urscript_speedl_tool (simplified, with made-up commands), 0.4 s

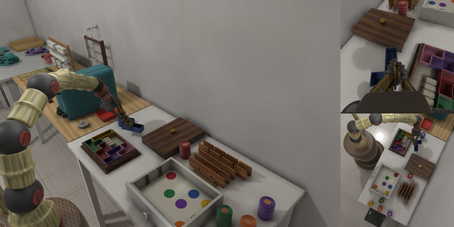R -281 788 1193, 55 80 -24, -40 0 -92, 2. Base. Camera 880, -3 52 85, 100 6 0

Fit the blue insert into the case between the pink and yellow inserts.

speedl(in_tool([0.019, 0.013, -0.028, 0.40, -0.11, -0.57]), a=5)
rq_move(255)
set_base([0.000, 0.000, 0.000])
